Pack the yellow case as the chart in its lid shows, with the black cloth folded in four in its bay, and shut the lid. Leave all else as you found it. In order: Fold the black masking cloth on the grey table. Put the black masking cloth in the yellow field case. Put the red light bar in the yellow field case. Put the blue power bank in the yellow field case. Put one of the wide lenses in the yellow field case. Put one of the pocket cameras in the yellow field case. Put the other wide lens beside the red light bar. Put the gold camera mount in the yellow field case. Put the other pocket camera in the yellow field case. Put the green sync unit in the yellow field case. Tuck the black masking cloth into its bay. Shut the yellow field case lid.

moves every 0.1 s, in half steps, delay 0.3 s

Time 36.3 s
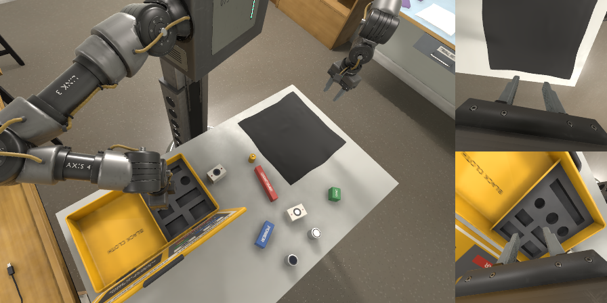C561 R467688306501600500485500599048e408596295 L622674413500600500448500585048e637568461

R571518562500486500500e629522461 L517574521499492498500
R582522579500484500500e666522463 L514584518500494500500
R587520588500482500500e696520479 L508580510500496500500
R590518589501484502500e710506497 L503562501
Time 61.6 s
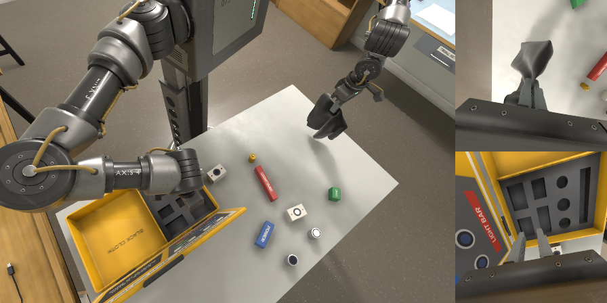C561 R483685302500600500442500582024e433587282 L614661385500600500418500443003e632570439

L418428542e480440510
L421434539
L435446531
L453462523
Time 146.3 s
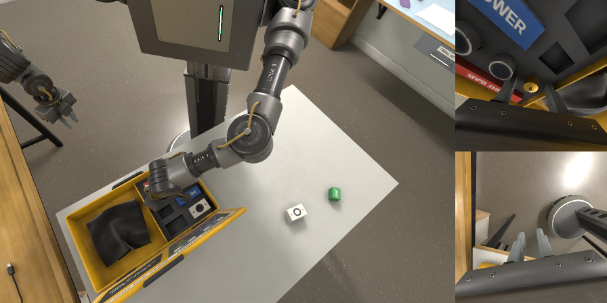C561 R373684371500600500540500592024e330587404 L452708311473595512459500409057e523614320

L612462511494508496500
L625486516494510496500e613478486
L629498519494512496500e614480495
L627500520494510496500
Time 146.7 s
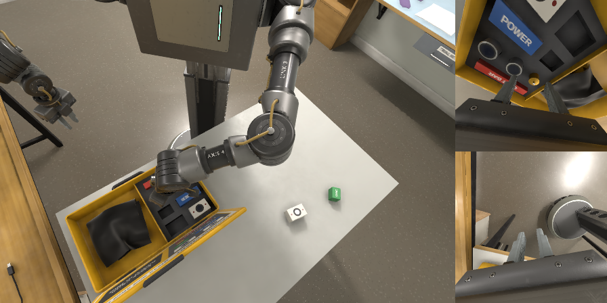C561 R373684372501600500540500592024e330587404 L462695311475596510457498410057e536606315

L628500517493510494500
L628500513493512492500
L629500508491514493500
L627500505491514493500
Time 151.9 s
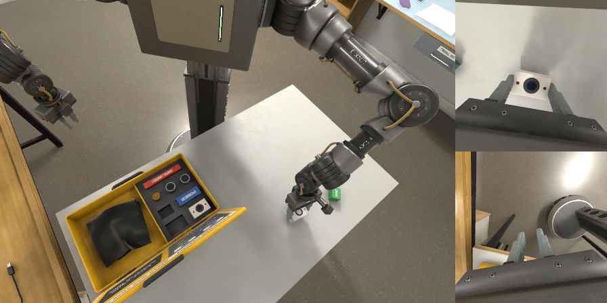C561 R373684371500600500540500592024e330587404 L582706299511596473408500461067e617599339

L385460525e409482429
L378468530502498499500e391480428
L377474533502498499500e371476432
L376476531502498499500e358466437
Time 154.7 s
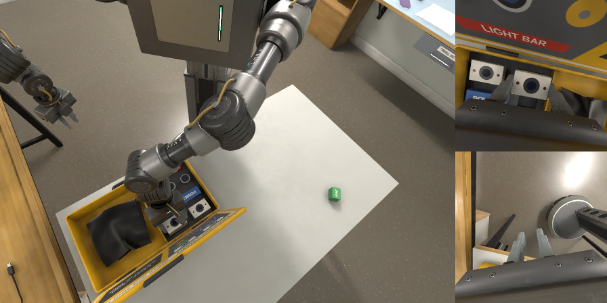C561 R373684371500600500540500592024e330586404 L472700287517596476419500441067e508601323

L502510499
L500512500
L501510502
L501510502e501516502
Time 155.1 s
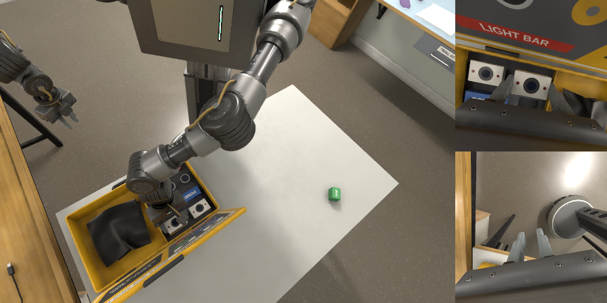C561 R373684371500600500540500592024e330586404 L473701287517596476419500441067e508602323

L500510500e503518503
L500510500
L500510500
L500510500
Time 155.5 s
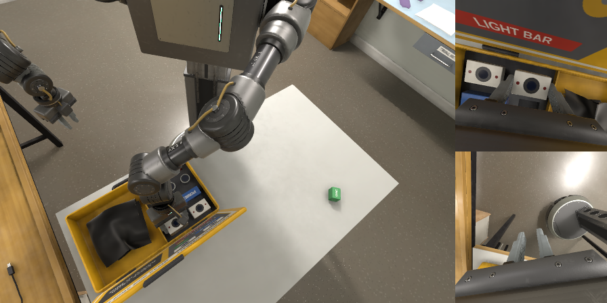C561 R373684371500600500540500592024e330587404 L473704287517596476419500442067e508605324

L500510500
L501510502
L501510502
L502510499
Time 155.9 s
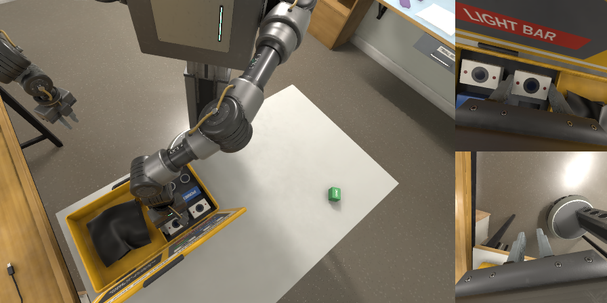C561 R373684371500600500540500592024e330586404 L473706287517596476419500441067e508608325

hold
L500498500
hold
hold
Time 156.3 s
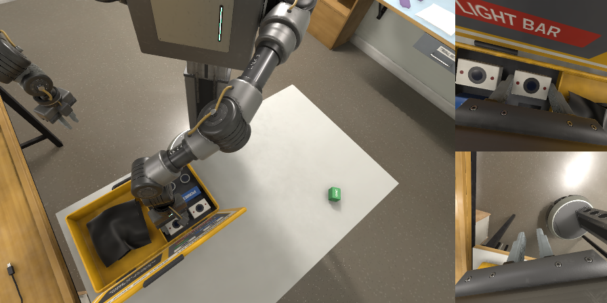C561 R373684372500600500540500592024e330586404 L473708287517596476419500441067e507609325

hold
hold
hold
L502500499500500500510
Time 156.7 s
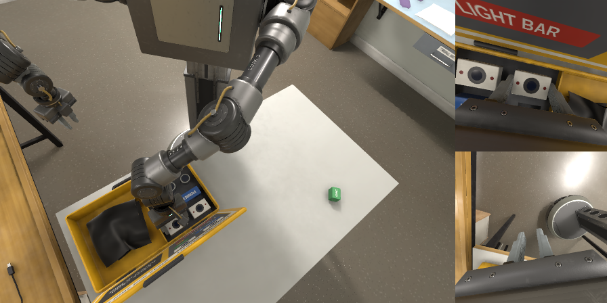C561 R373684371500600500540500592024e330587404 L473708287517596476419500441067e507609325

L502500499500500500504
L501490502
L502464504
L512440513500502500500
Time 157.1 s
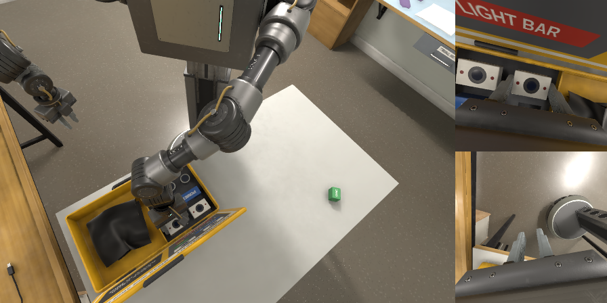C561 R373684371500600500540500592024e330586404 L473708287517596476419500441067e507609325

L534424530500506500500
L559428545501510502500e583426455
L583454557503514501500e594434462
L598480566504516500500e598460471
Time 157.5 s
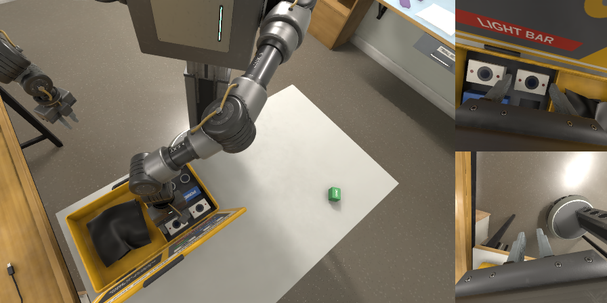C561 R373684371501600500540500592024e330586404 L474701288517596476419500442077e511604322

L603494568503516501500e599476477
L604498566503516501500e599486483
L607500562504518500500
L610498553502520499500
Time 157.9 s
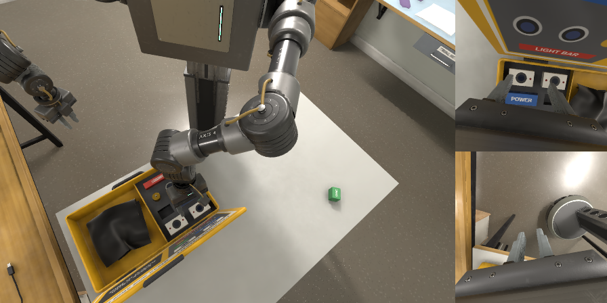C561 R373684372501600500540500592024e330586404 L490690300513596475413499450071e531591314

L615504539502522499500
L617506522503526501500
L617510500503528501500
L618510487500528500500
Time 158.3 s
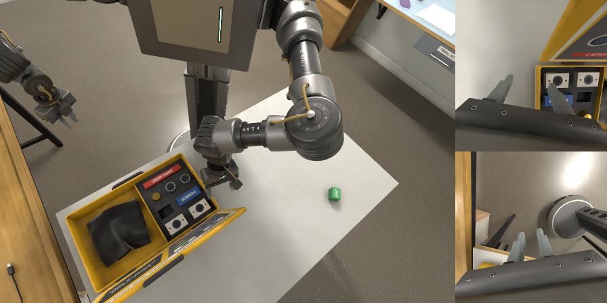C561 R373684371501600500540500592024e330587404 L513690312509596474407498463071e552589311

L621508483500526500500
L620506488500524500500
L621502494498522501500
L619500501497520499500
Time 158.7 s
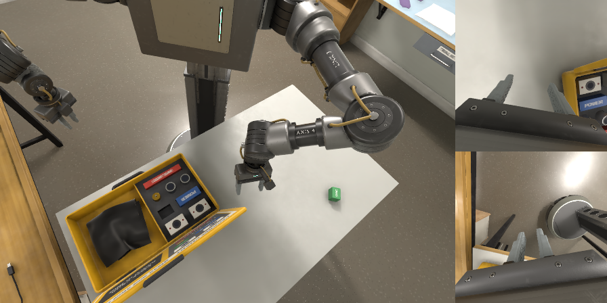C561 R373684371501600500540500592024e330587405 L535691314504596473402498480071e585590318

L617498506499516498500
L621496511499516498500
L619496512498516501500
L619496516498514501500
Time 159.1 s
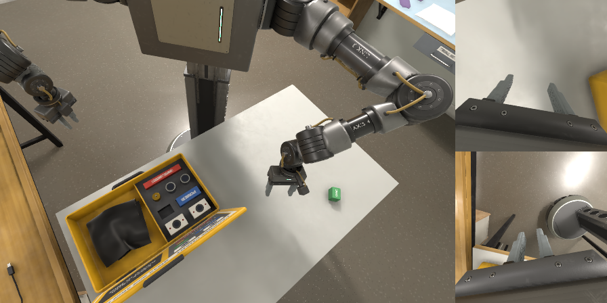C561 R373684371501600500540500592024e330587405 L561692312499596473400498497071e616591338

L620494518499514498500
L619494516499514498500
L616496515497514499500
L612504515497512499500
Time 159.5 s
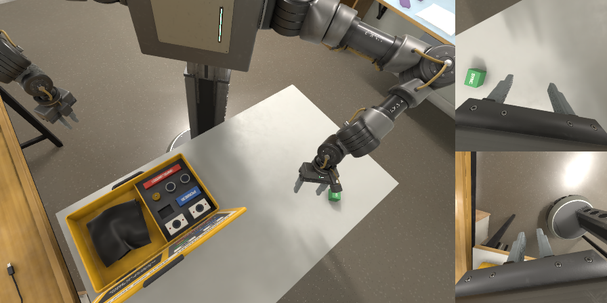C561 R373684371501600500540500592024e330587405 L590692315496596472400499510071e636590364

L596522513499510498500
L575540509499508498500
L540550503
L515544500
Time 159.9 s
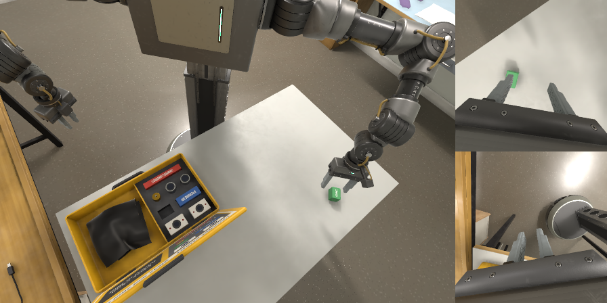C561 R373684372501600500540500592024e330587404 L616691318494596471402499520071e643591385

L502522499
hold
hold
hold
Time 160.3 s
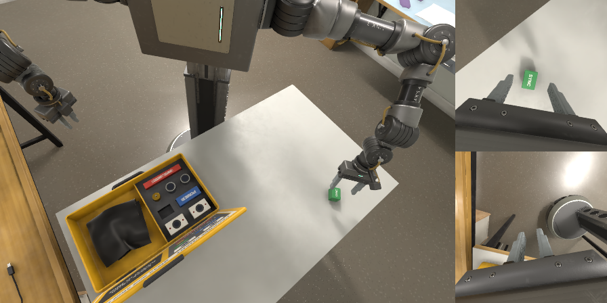C561 R373684371500600500540500592024e330587404 L626700319493596472403500523071e643592384

hold
L500524500500502500481
L500548500
L501554502
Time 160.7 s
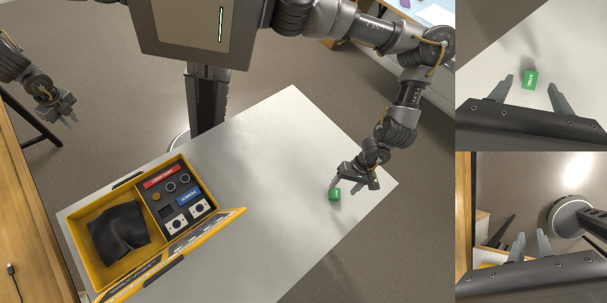C561 R373684372500600500540500592024e330587404 L626701320493596471403500523071e643592383

L501546502
L499526503
hold
hold
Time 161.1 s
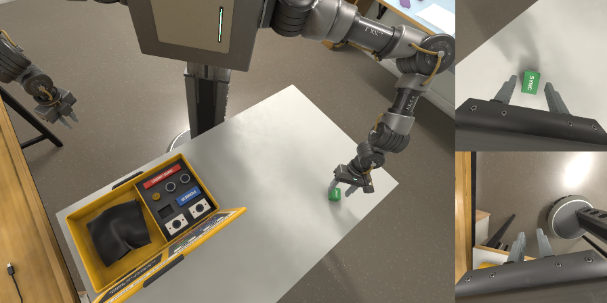C561 R373684371500600500540500592024e330587404 L626709319493596472403500524052e641594378

hold
hold
L499500498500500500460
L500500500500500500460
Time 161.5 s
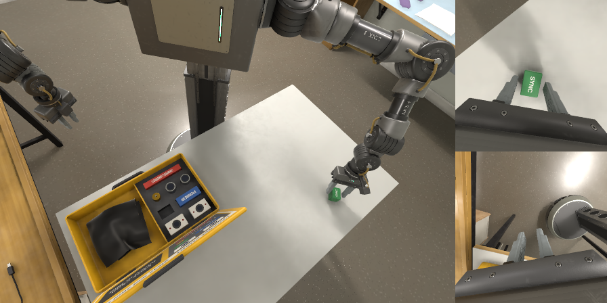C561 R373684371500600500540500592024e330587404 L626712320493596472403500524052e640595376

L500500500500500500460
L500500500500500500460
L500500500500500500466
hold
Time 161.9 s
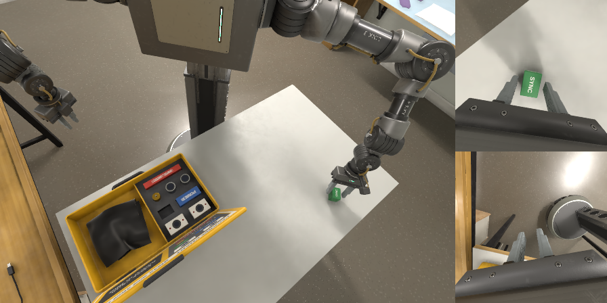C561 R373684371500600500540500592024e330587404 L626712320493596471403500524052e640595376

L500484500
L497458503
L481432506
L454414508500502500500
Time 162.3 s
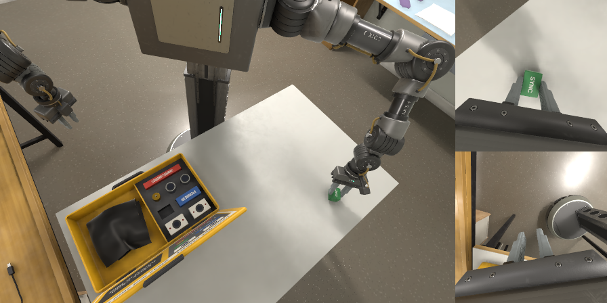C561 R373684371500600500540500592024e330587404 L626712320493596472403500524033e640595376

L422426504500506500500
L395460497502508499500
L378484491503508501500
L373496491503508501500
